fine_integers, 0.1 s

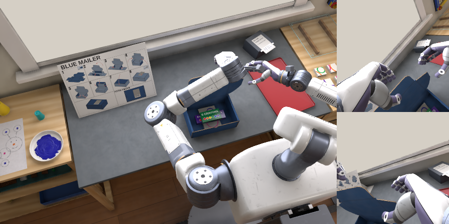R 552 -164 238, 11 87 -47, 99 -12 2, 67, tips 15 6 124, 21 87 125, 4 88 125, -13 88 122, -27 90 109. L 535 -32 342, 11 -3 -99, -96 26 -11, 41, tips 15 -19 124, 21 -75 125, 4 -75 125, -12 -75 122, -27 -77 110. Base. Camera -97 369 1349, 44 -11 -89, -24 -97 0
55208,-16391,23829,-16695,-14931,-10153,6686,1497,560,12425,2123,8720,12536,416,8772,12500,-1257,8795,12177,-2741,9013,10885,53542,-3209,34217,-18699,24376,-1343,4083,1515,-1908,12396,2099,-7458,12518,412,-7524,12547,-1239,-7545,12157,-2705,-7727,10965,0,0,0

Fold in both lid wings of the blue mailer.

55484,-14542,22820,-16687,-14928,-10151,5595,1497,1152,12425,2123,8230,12536,416,8277,12500,-1257,8300,12177,-2744,8529,10881,53541,-3194,34215,-18701,24378,-1346,4105,1525,-1878,12400,2097,-7476,12520,414,-7526,12570,-1241,-7610,12147,-2713,-7721,10968,0,-8,-2
